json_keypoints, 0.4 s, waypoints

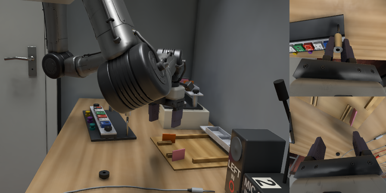R 329 -139 123, 0 0 -100, 53 -85 0, 69. L 271 44 126, 0 0 -100, -37 -93 0, 20. Camera -14 -864 362, 35 91 -21, 94 -34 6
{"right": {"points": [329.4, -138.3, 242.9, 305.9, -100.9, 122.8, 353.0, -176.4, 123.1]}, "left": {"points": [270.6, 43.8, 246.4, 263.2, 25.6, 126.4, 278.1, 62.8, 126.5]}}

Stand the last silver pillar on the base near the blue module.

{"right": {"points": [329.5, -138.3, 243.0, 306.0, -100.9, 122.9, 353.1, -176.4, 123.1]}, "left": {"points": [270.1, 42.6, 236.6, 266.5, 33.7, 116.6, 274.0, 52.4, 116.7]}}
